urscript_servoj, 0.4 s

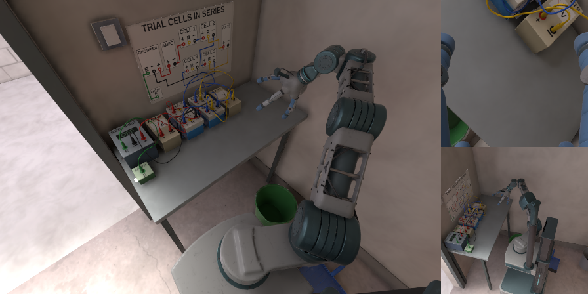R joints 117 -61 47 45 -68 54 90, 447 -448 200, 55 15 -82, 21 -98 -4, 160, tips 0 -93 158, 93 0 158, 0 93 157, -94 0 158. Torso joints 524. Base. Head -34 50. Camera 4 120 691, 53 -36 -77, -56 -83 0
servoj([2.0351, -1.0670, 0.8231, 0.7832, -1.1832, 0.9483, 1.5779])
rq_move(0)
set_thumb([0.000, -0.093, 0.158])
set_index([0.093, 0.000, 0.158])
set_middle([0.000, 0.093, 0.157])
set_ring([-0.094, 0.000, 0.158])
set_torso([0.524])
set_base([0.000, 0.000, 0.0000])
set_head([-0.5921, 0.8726])

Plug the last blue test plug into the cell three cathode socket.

halt
